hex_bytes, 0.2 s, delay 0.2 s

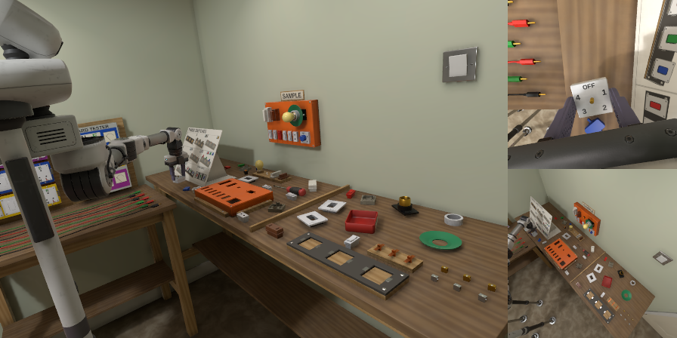R -442 404 1522, -10 99 9, 69 0 73, 51. Base. Camera 465, -3 26 96, 99 13 0

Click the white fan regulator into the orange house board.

54F78C7147DF8018DBA56800800800
